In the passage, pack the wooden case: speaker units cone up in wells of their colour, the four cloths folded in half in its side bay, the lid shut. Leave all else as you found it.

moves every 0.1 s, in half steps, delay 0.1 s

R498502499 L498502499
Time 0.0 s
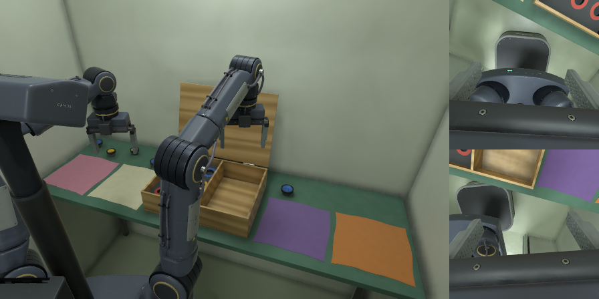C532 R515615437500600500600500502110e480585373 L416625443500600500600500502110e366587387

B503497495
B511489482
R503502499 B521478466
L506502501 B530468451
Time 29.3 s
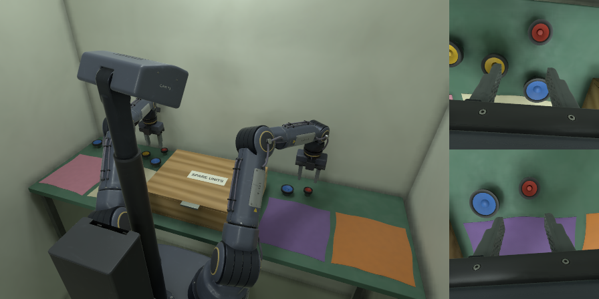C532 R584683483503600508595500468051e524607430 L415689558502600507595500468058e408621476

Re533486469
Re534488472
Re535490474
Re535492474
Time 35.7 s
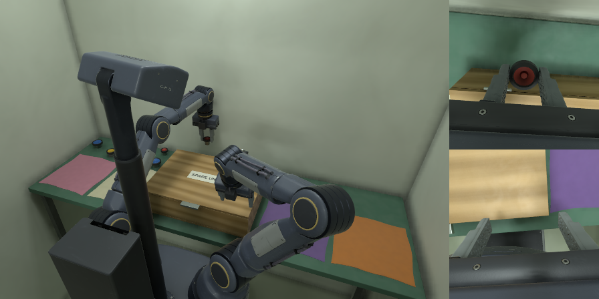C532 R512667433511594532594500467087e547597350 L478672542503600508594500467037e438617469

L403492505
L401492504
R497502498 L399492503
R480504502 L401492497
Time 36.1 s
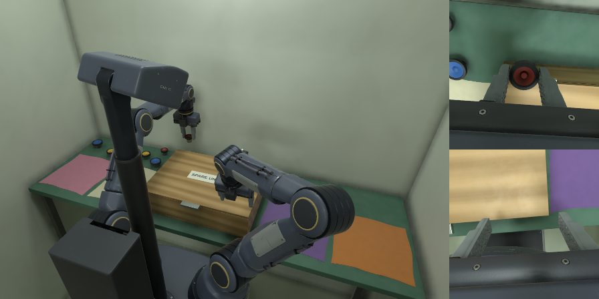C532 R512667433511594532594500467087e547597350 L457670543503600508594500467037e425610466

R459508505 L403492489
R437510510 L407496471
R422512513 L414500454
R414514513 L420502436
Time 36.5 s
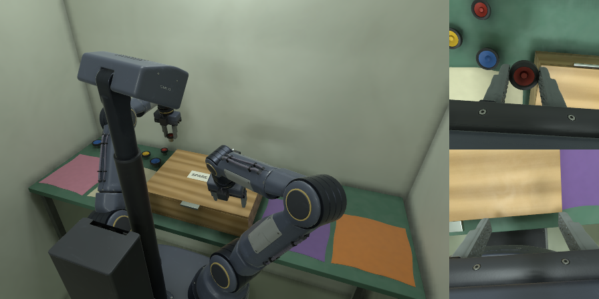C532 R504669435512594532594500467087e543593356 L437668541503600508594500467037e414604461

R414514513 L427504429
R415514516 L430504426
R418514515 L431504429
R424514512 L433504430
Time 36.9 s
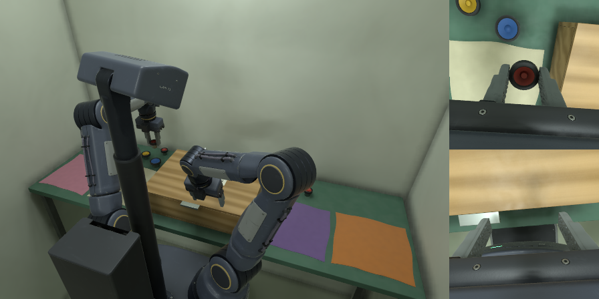C532 R484672438512594532594499467087e528586372 L419669525503600508594500467037e400594444

R430512511e441488534 L431504429500498500500
R445510508 L435504434
R461506506 L444504439
R482504503 L457504452
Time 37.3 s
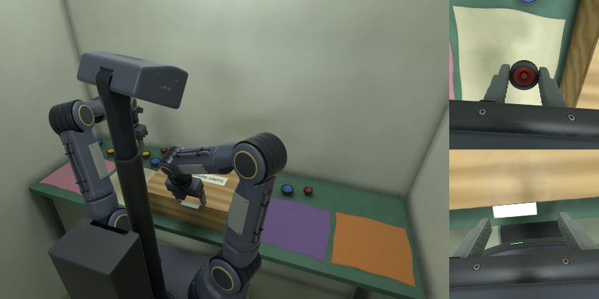C532 R471674440512594532594499467087e519585377 L406670512503600509595500468037e393591433

R493502500 L469504467
L484502483
hold
hold
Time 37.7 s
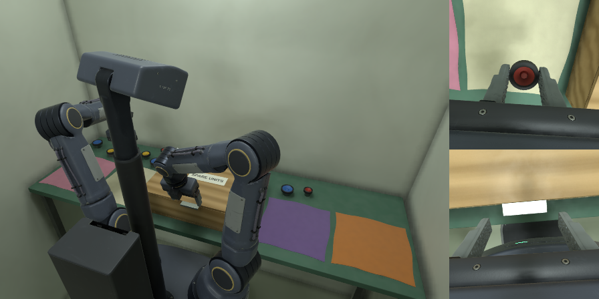C532 R468674441512594532594500467087e517584378 L399671505503600509595500468037e390590426

hold
L501500498
hold
R504502498
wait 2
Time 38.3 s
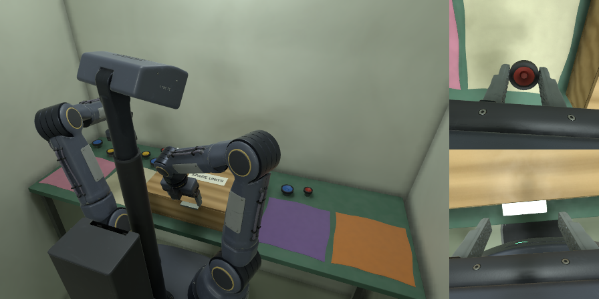C532 R469674441511594532594500467087e517584378 L399670505503600508595500468037e390590426

hold
R502510504
R503520507
R503530511
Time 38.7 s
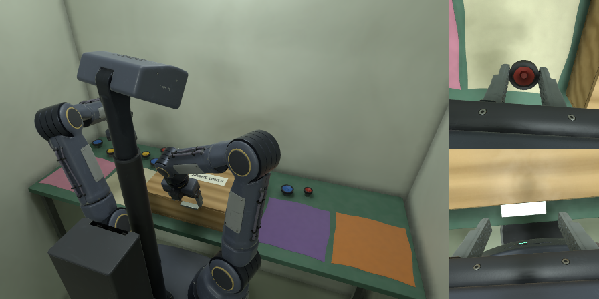C532 R469675441511594532594500467087e517584378 L399670505503600508595500468037e390590426

R504536512
R506536513
R504532512502498501500
R504526509
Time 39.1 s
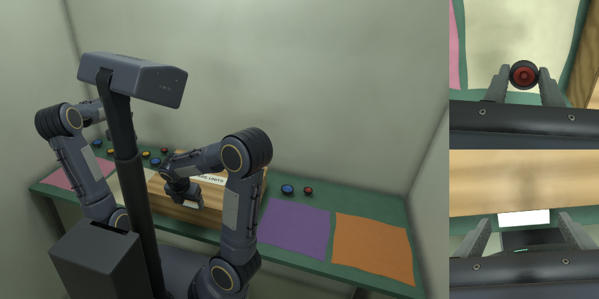C532 R470682444511594533594500467087e513584382 L399670505503600509595500468037e390590426

R501520506
R502512504
hold
hold
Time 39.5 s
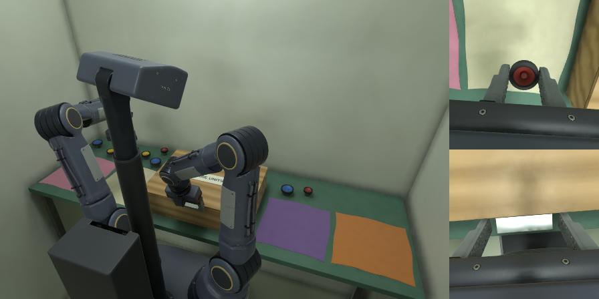C532 R470685445511594533595500467087e511585384 L399670505503600509595500468037e390590426

hold
R501502503500500500493
hold
hold
R502502501502500501493
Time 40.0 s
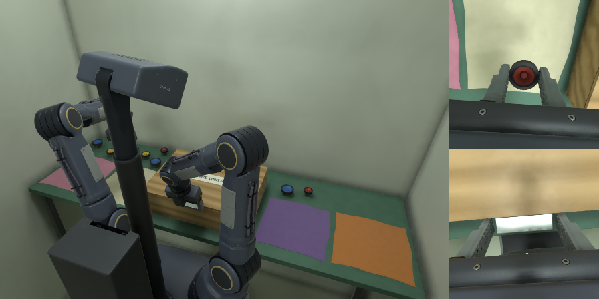C532 R470685445511594532595500467080e511585384 L399670505503600509595500468037e390590426

hold
R501502503500500500493
hold
R501502503500500500493
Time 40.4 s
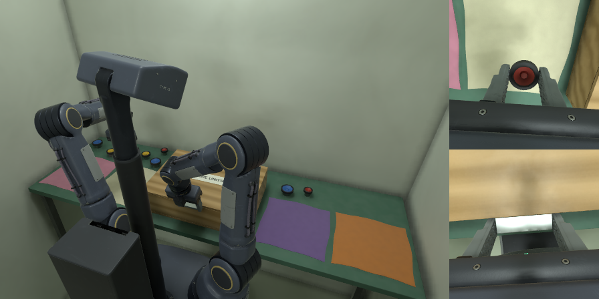C532 R470685445511594532595500467070e511585384 L399670505503600509595500468037e390590426

hold
hold
R501502503502500501504
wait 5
R502488501503500499500
R500470500506500499500
R501450503508500498500
R501438506511500497500
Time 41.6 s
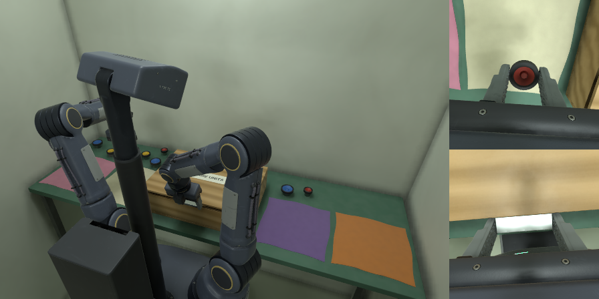C532 R470681445512593534595500467070e513585383 L399670505503600508595500468037e390590426

R504434509512500496500
R504432512512500496500
R507434516511500497500
R507434519514500497500
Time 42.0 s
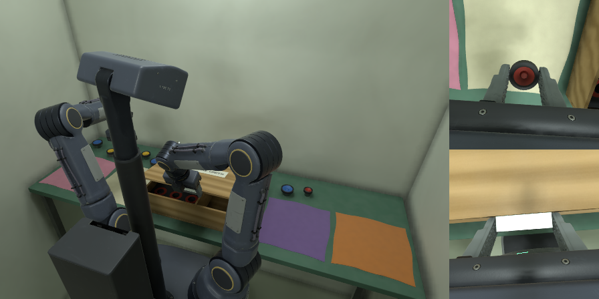C532 R471668447514591539595500468070e518584378 L399670505503600508595500468037e390590426

R508434521512500496500
R509436524511500497500
R509438527511500497500
R511440528512500496500
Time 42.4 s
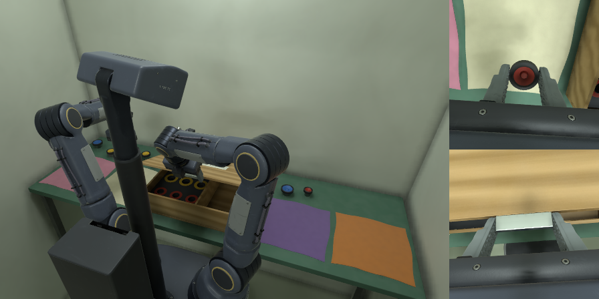C532 R472654451515588545595500467070e521585375 L399670505503600508595500468037e390590426

R512440531512500496500
R512442533512500496500
R513444536511500497500
R513444536511500497500
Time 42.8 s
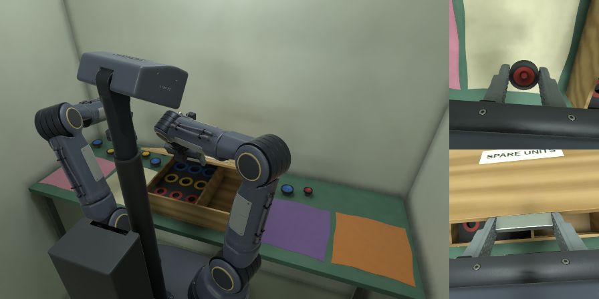C532 R475641458518584551595500468069e522585375 L399670505503600509595500468037e390590426

R515448537512500496500
R515450540512500496500
R516450543509500496500
R516452543509500496500
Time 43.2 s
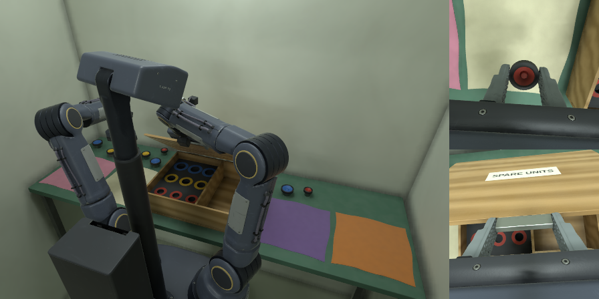C532 R477630466520580557595500468070e521585377 L399670505503600509595500468037e390590426

R516456543511500497500
R517458546511500497500
R517456548511500497500
R519458549512500496500
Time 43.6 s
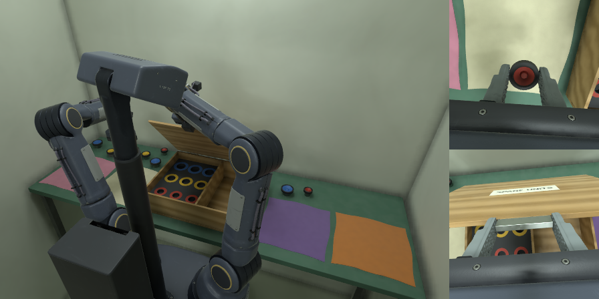C532 R481621476521576561595500467069e518585380 L399670505503600509595500468037e390590426

R519462549512500496500
R518464551511500497500
R520466552511500497500
R520468552509500496500
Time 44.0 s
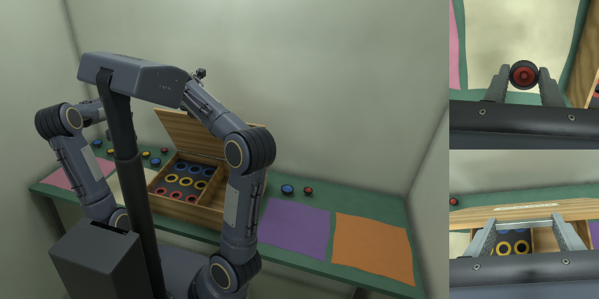C532 R485612489523571567595500468070e515585386 L399670505503600509595500468037e390590426

R520470555512500496500
R522472556512500496500
R522476556512500496500
R523478559512500496500
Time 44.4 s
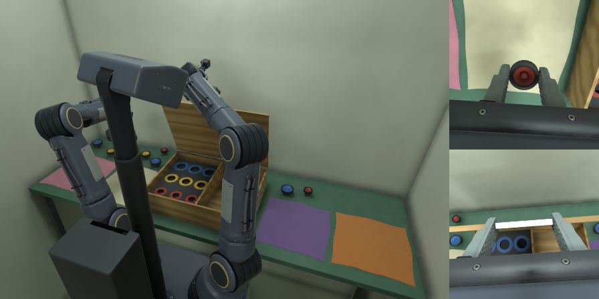C532 R489608500524567570595500468069e512586391 L399670505503600508595500468037e390590426

R523480559512500496500
R523484559511500497500
R523486559511500497500
R521490558509500496500
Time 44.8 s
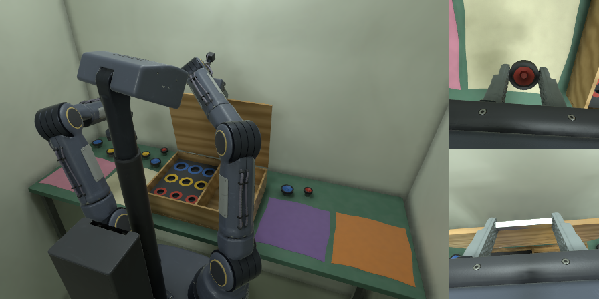C532 R494604513526561575595500467069e509588399 L399670505503600508595500468037e390590426

R523492559512500496500
R523494559512500496500
R523498559512500496500
R523500559512500496500
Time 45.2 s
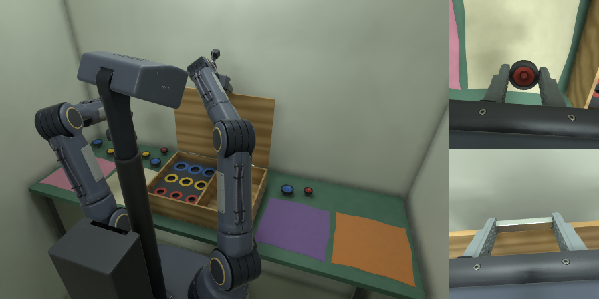C532 R498604526527556579595500468070e507591408 L399670505503600508595500468037e390590426

R521502553509500496500
R518502547509500496500
R515502537
R510502525507500497500
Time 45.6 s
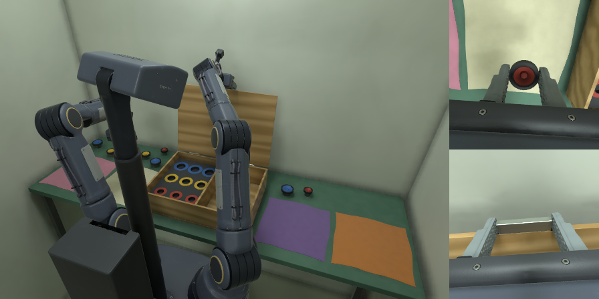C532 R502605538528551581595500468070e506596416 L399670505503600508595500468037e390590426

R507498511
hold
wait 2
R501496498
R503498502
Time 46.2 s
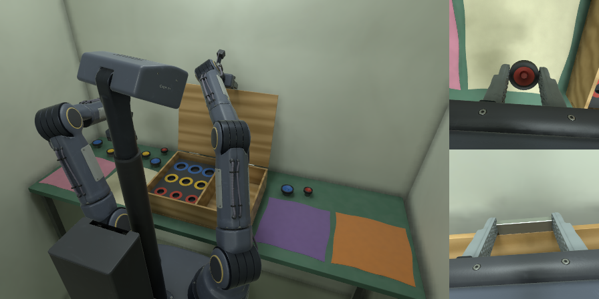C532 R503605541528549582595500467070e505598419 L399670505503600508595500468037e390590426

R504500505
R504500505
R504500505
R502500504
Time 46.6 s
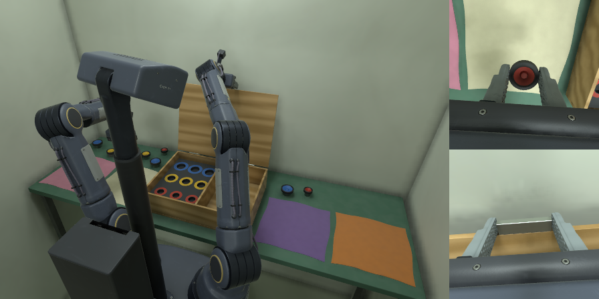C532 R503606542528549582595500468070e505598421 L399670505503600508595500468037e390590426

R503498502
R502498501
hold
R501498498
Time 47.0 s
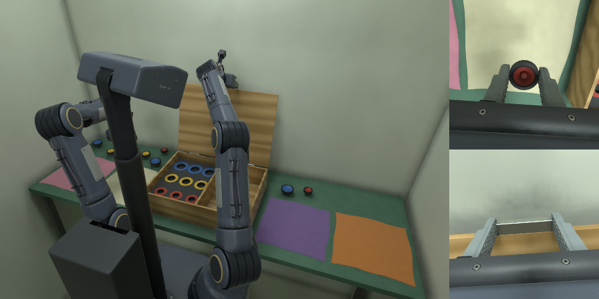C532 R504606543528549582595500468070e505599422 L399670505503600508595500468037e390590426

hold
hold
R501500498503500499516
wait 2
R501500498500500500500
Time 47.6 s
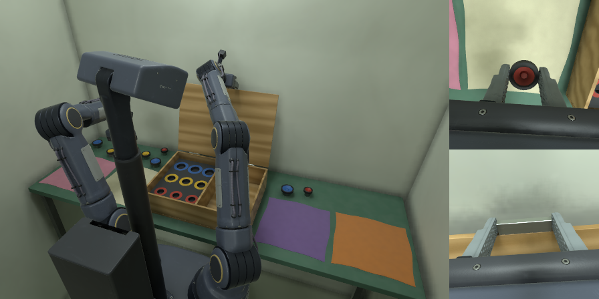C532 R504606543528549583595500468070e505599422 L399670505503600508595500468037e390590426

hold
hold
hold
R499502497
hold
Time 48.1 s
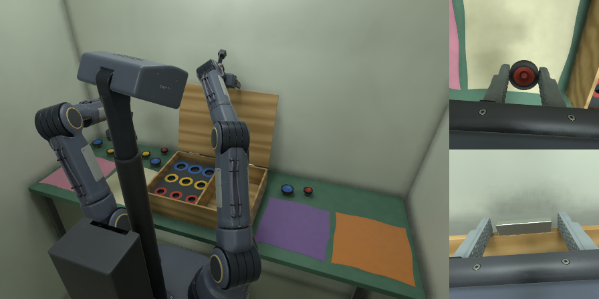C532 R504606543528549583595500468086e505599422 L399670505503600508595500468037e390590426

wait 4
R500500496
hold
hold
hold
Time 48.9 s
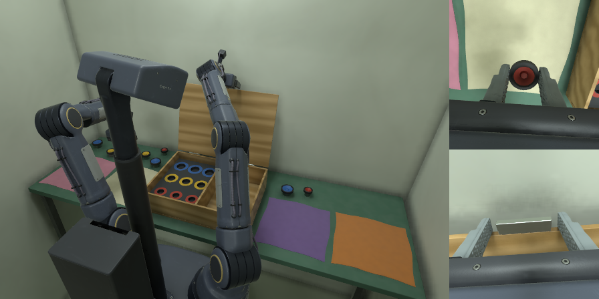C532 R504606543528549583595500468086e505599421 L399670505503600508595500468037e390590426

R494492480
R488480459
R484468434
R488470420497500501500
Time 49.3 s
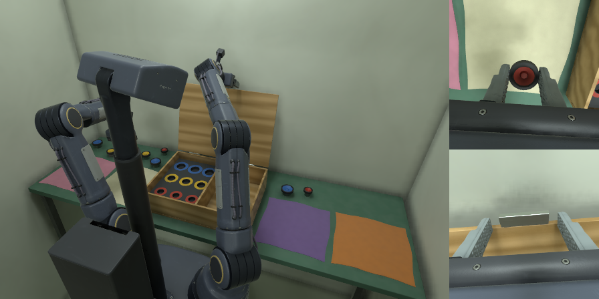C532 R502603538528549583595500468086e506597418 L399670505503600508595500468037e390590426

R512494423487494499500
R538526434475488499500
R561552444471486498500
R565560448471486498493 L504500498
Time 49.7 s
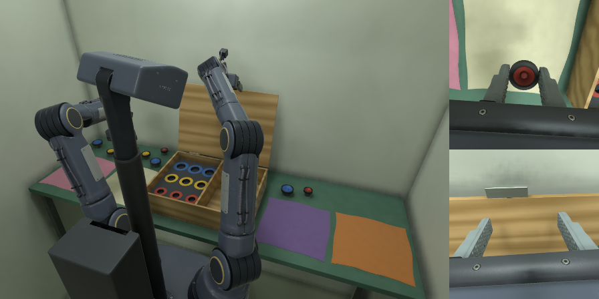C532 R506604523524558578596496473086e512590405 L399670505503600508595500468037e390590426

R568562451469486497500 L517500487
R568562451469486500500 L536502475
R569562449469486500500 L556502462
R569560449471484498500 L571502454
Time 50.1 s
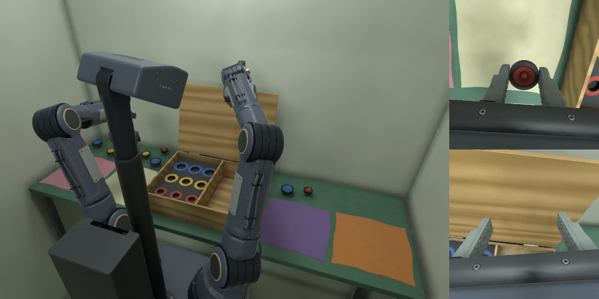C532 R521617512517573566598490485079e523589399 L404671502503600509595500468037e389589424

R570562447469484497493 L578502450
R570562447471486498500 L579502448
R568562451471486498500 L577502449
R572562448469486497500 L579502448
